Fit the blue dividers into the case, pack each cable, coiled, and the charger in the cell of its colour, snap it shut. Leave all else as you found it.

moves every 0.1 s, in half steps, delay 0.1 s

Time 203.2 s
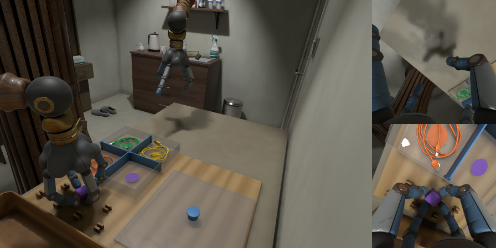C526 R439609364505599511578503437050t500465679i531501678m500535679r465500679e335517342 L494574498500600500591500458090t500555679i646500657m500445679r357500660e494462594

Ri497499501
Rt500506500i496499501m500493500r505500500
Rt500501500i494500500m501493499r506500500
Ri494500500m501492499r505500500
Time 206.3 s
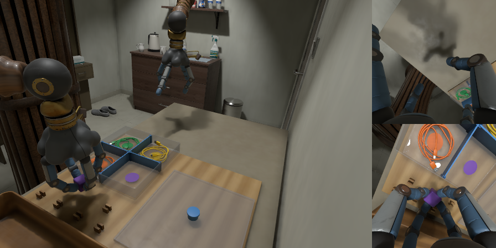C526 R441596365505599511578503437031t500470679i524500679m499521679r476500679e336513338 L494574498500600500591500458090t500555679i646500657m500445679r357500660e494462594

R566482558t500512494i482500491m499484491r517499492e582514506
R582494570m500483491r518499491e601520516
R584500572e602518520
R575502565t500511495i484500492m500484492r516500492e592514523
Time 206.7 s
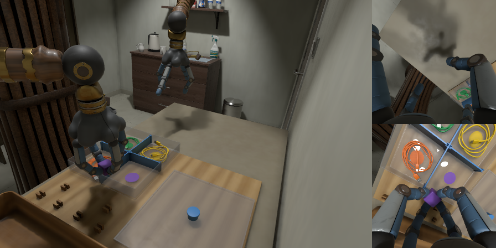C526 R458594378504599511578504437030t500471678i524500679m499521679r475500679e356517341 L494574498500600500591500458090t500555679i646500657m500445679r357500660e494462594

R562508556t500512495i482500491m500483491r518500491e576512525
R538518535e548512522
R516530516t500512494e522512517
R504536504e507514513
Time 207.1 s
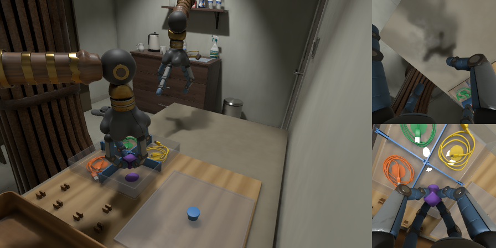C526 R468598387504599511578504437030t500471679i524500679m499521679r475500679e367519345 L494574498500600500591500458090t500555679i646500657m500445679r357500660e494462594

R500538500e503512512
R498538500t500510495i485499492m500485492r515499492e501512512
R498534500t500509496i487499493m500487493r514499493e501512510
R496522500t500508496i488499494r513499494e501508506
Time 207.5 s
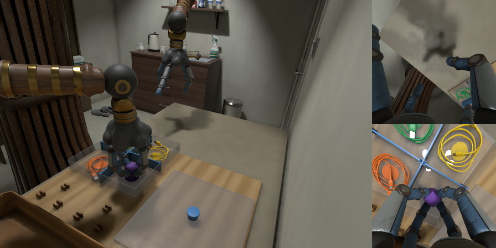C526 R468607387504599511578504437031t500471678i524500679m499521679r475500679e367522347 L494574498500600500591500458090t500555679i646500657m500445679r357500660e494462594

Rt500506497i491499495m500491495r510500495
Rt500502499i497500499m500497499r503500499 L498498500
Rt500500499i500501500m500501500r499500500
R498498500t500499500i501500500m500501500r499500500
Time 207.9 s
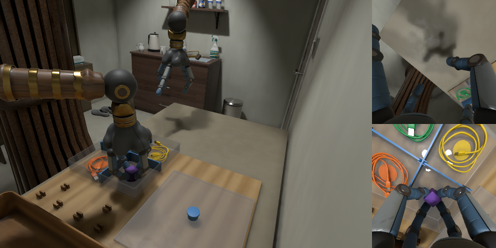C526 R468608387504599511578503438033t500469679i525500679m499522679r474500679e367522348 L494574498500600500591500458090t500555679i646500657m500445679r357500660e494462594

Rt500499500i501500500m500502500r498500500
Rt500498500i502500500m500502500r498500500
Rt500494500i507500500m500507500r493500500
Rt500495500i508500499m500513499
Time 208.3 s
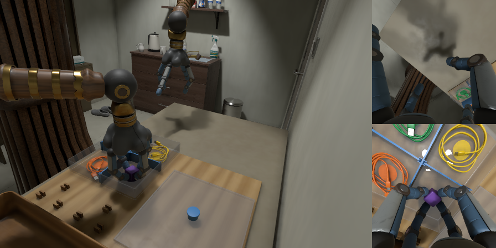C526 R468608387504599511578503437038t500466679i528500679m499524679r471500679e367522348 L494574498500600500591500458090t500555679i646500657m500445679r357500660e494462594

Rt500498500m501514499
Rt500502500i503500500m501512500
Rt500503500m501511501
Rm501510502
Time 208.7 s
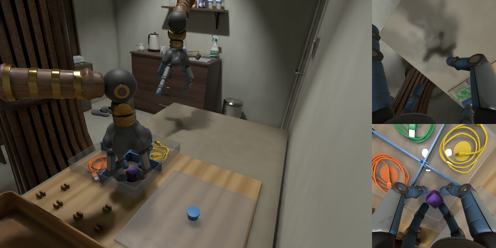C526 R468608387505599511578503437048t500465679i534500679m500533677r466500679e366522348 L494574498500600500591500458090t500555679i646500657m500445679r357500660e494462594

hold
Rm501507502
Rm501506502
Rm501505503
R500492498m500505503
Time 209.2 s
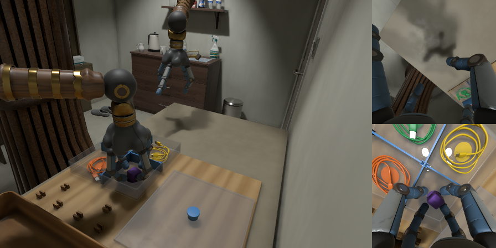C526 R468608387505599511578503437050t500466679i534500679m500536678r466500679e366522348 L494574498500600500591500458090t500555679i646500657m500445679r357500660e494462594

R500468498m500504502
R503446494500498500500t500497500i503500500m500506501r497500499
R514436487500490500500m500501500
R531442475498478500500m500497499r497500500e545456473
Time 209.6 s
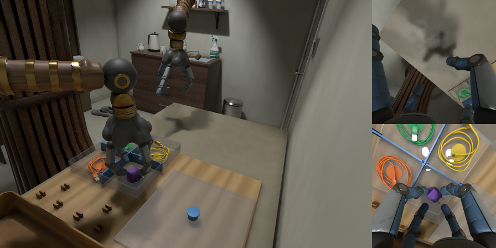C526 R470598386505599511580503440058t500464679i536500679m500541680r465500679e368519345 L494574498500600500591500458090t500555679i646500657m500445679r357500660e494462594

R555462456496462500500e571442474
R575482442494450499500e586438484
R584492435492444499500e593440493
R587494432492442499500m500499500e592444503
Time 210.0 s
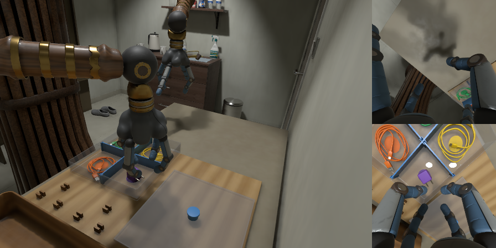C526 R485593374501600507596501471055t500463679i537500679m500538679r463500679e384506340 L494574498500600500591500458090t500555679i646500657m500445679r357500660e494462594

R585492431492442497500e589448510
R584490433492442497500e586452520
R580494435492444497500e585458528
R573494440492450497500e577464533
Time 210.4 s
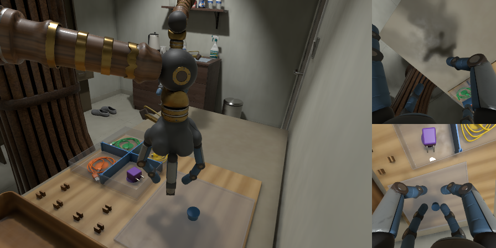C526 R504592359499600503599500515054t500463679i537500679m500537679r463500679e403495344 L494574498500600500591500458090t500555679i646500657m500445679r357500660e494462594

R556494452494460497500e561474531
R536496468496472498500
R514498482496486498500
R501500494
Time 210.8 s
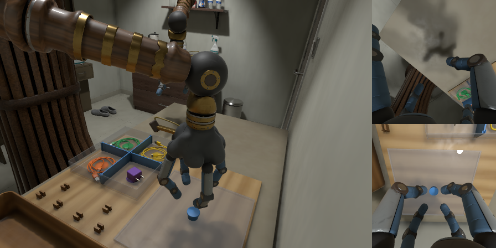C526 R513591351499600500593500536054t500463679i537500679m500537679r463500679e412491348 L494574498499600500591500458090t500555679i646500657m500445679r357500660e494462594

hold
hold
hold
hold
hold
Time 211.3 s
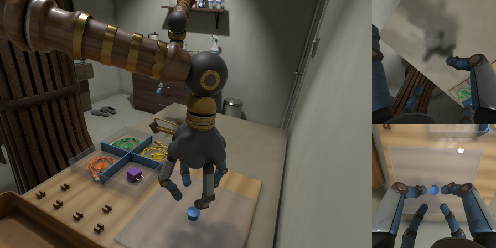C526 R513591351500600499593500536054t500463679i537500679m500537679r463500679e412491348 L494574498500600500591500458090t500555679i646500657m500445679r357500660e494462594

hold
R498520498
R502542498
R504552500
R506550501
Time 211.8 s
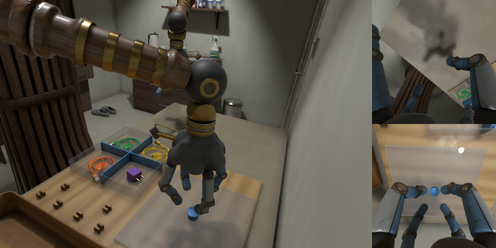C526 R514597351500600500593500536054t500463679i537500679m500537679r463500679e414495352 L494574498500600500591500458090t500555679i646500657m500445679r357500660e494462594

R502542500
R498532498
R496530500
R496526500
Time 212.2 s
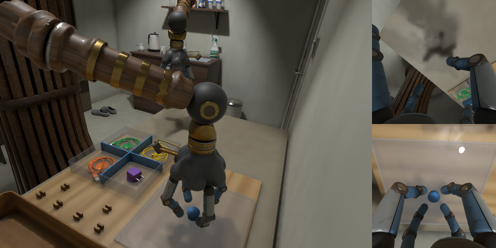C526 R515606351500600500593500536054t500463679i537500679m500537679r463500679e417498358 L494574498500600500591500458090t500555679i646500657m500445679r357500660e494462594

R498514500
Rt500502500i497500500m499498500r503501500
Rt500504500i496500500m499495500r505501500
Rt500504500
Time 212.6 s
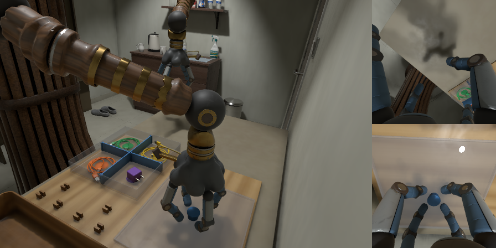C526 R515608351500600500593500536052t500464679i537499679m501536679r464499679e418499359 L494574498500600500591500458090t500555679i646500657m500445679r357500660e494462594

Rt500504500i495501500m500495500r505501500
R494508499t500504500m500495500r505500500
Rt500504500i495501500m500495500r505500500
Rt500504500i494501500m500495500r506500500
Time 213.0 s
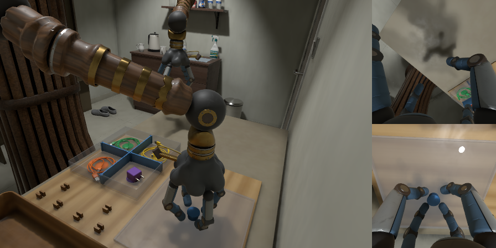C526 R515608351500600500593500536041t500470679i535500679m500530679r469500679e418499359 L494574498500600500591500458090t500555679i646500657m500445679r357500660e494462594

Rt500504500i495500500m500495500r505500500
Rt500504500i495500500m500495500r505500500
Rt500504501i494500500m500494500r506500500
Rt500499500m500494500r506500500
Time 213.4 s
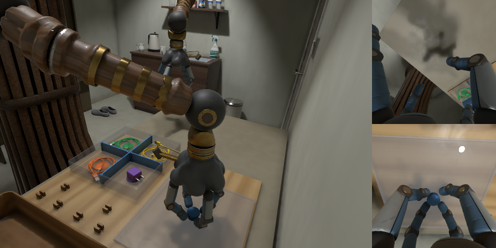C526 R515608351501600500593499536034t500473679i530499679m500527679r474500679e417499358 L494574498500600500591500458090t500555679i646500657m500445679r357500660e494462594

Ri494501499m500493499r501500499
Ri494501499m499498499
Rt500501500i499500500m499498499r502500499
R492508501t500512494i485500492m499483491r519501491
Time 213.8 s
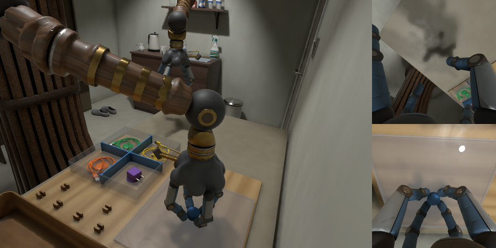C526 R515608351501600499593499536031t500473679i525500679m500524679r475500679e417499358 L494574498500600500591500458090t500555679i646500657m500445679r357500660e494462594

Rt500522488i471500482m500468480r534501480
Rt500529482i461500472m500459470r542500470
Rm499460471
Rt500527483m499461472r540500472
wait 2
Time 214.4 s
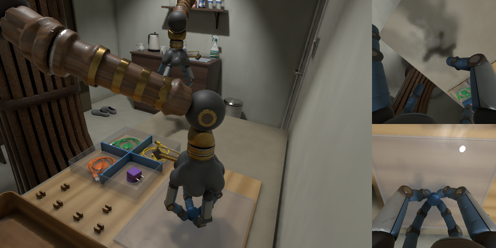C526 R515609351501600499593500536026t500476678i523500678m501521678r478500678e417499358 L494574498500600500591500458090t500555679i646500657m500445679r357500660e494462594

R494476501e505484493
R494446503e495472475
R489426507e484470464
R475428521e474478461
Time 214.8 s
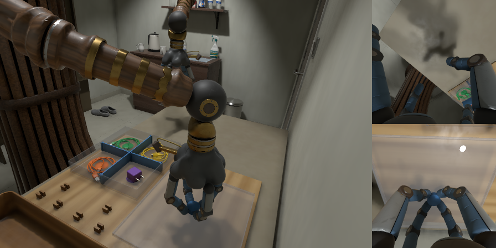C526 R514600352500600499593500536025t500476678i523500678m501521678r478500678e414495352 L494574498499600500591500458090t500555679i646500657m500445679r357500660e494462594

R452450547500500500500e458494461
R429478574e448512466
R415496589500498500500e445522471
R411500592e448522478
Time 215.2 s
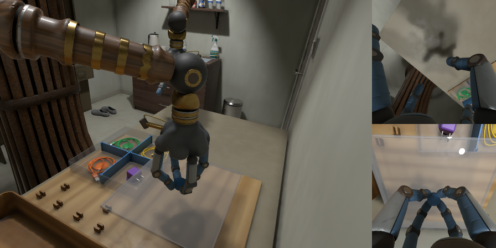C526 R501594366501600498593499536025t500476678i523500678m501521678r478500678e402496343 L494574498499600499591500458090t500555679i646500657m500445679r357500660e494462594

R410500594500500502500e455522487
R410500594500500502500e461524493
R408502596500498500500e464526496
R410500594500498500500e470524499
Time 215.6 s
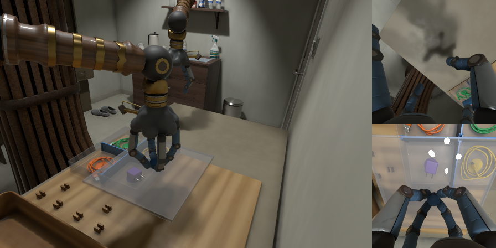C526 R482594386502600497593499537025t500476678i523500678m501521678r478500678e391501340 L494574498499600500591500458090t500555679i646500657m500445679r357500660e494462594

R410500594e477526505
R413500592500500502500e481528510
R424500578e487524511
R443500560
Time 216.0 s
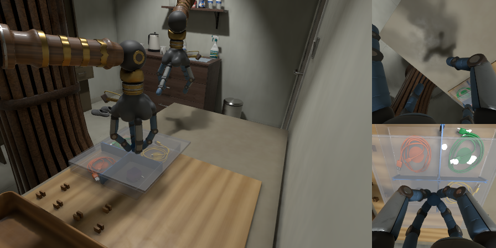C526 R465594406502600496593499537025t500476678i523500678m501521678r479500678e385506341 L494574498500600500591500458090t500555679i646500657m500445679r357500660e494462594

R466500534500500502500
hold
hold
hold
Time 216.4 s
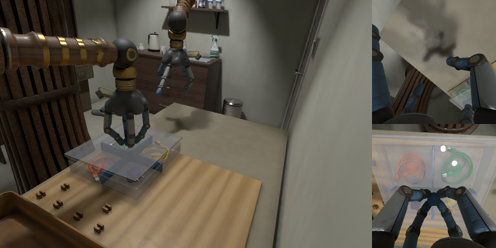C526 R461594410502600495593500537025t500476678i523500678m501521678r479500678e385508342 L494574498500600500591500458090t500555679i646500657m500445679r357500660e494462594

R498502500500498500500
R498508502
R498510502
R498510500
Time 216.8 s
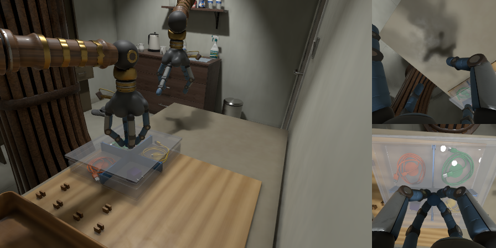C526 R461596410502600495592500538025t500476678i523500678m501521678r479500678e385508343 L494574498500600500591500458090t500555679i646500657m500445679r357500660e494462594

R498508498
R498506498
R500502496
R501500494
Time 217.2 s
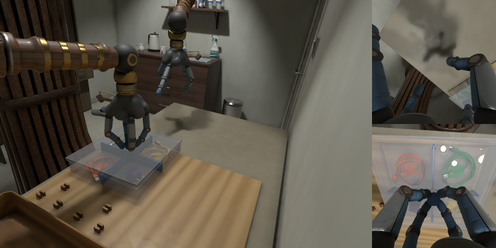C526 R461598410502600496592500538025t500476678i523500678m501521678r479500678e385509343 L494574498500600500591500458090t500555679i646500657m500445679r357500660e494462594

R501498490
R501498490
R501498492
R501498494
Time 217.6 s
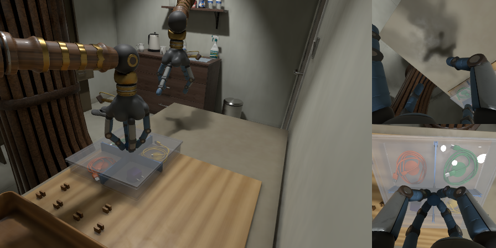C526 R462598408501600496593500538025t500476678i523500678m501521678r479500678e385509342 L494574498500600500591500458090t500555679i646500657m500445679r357500660e494462594

R501500494500500500500
R499500494502500500500
R498502496
R498504496502500500500
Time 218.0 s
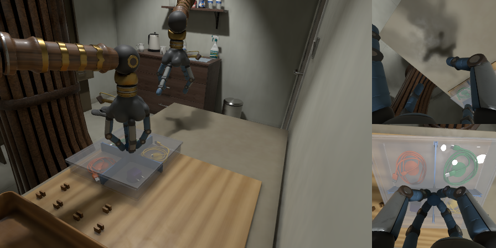C526 R462599408501600497593500538025t500476678i523500678m501521678r479500678e384509342 L494574498500600500591500458090t500555679i646500657m500445679r357500660e494462594

R498504498
R498504498502500500500
R498504500
R498504500
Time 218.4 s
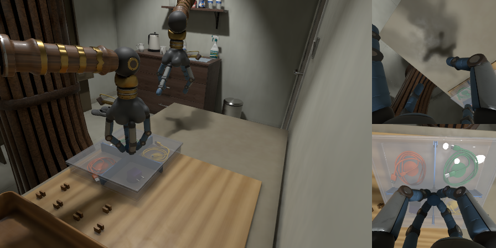C526 R462600408500600498593500538025t500476678i523500677m501521678r479500678e383509342 L494574498500600500591500458090t500555679i646500657m500445679r357500660e494462594

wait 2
R498508500i462500473m499462473r539499472
R498512500
R496518500
R496524500m499461471r540500471
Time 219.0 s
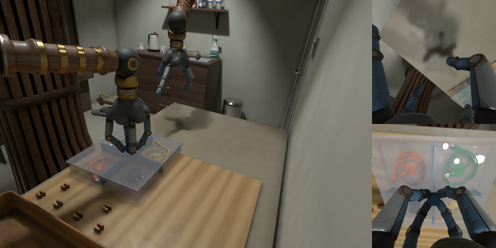C526 R462600408501600498593500538025t500476677i523500677m501521678r479500678e383509343 L494574498500600500591500458090t500555679i646500657m500445679r357500660e494462594

R496530500
R498534500
hold
R498532500
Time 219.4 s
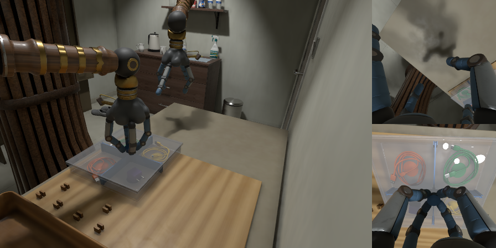C526 R462600408500600498593500538025t500476677i523499677m501521677r479500678e384510343 L493574498500600499591500458090t500555679i646500657m500445679r357500660e494462594

R498524500
R496514500
R496504500
R496498500e504494496
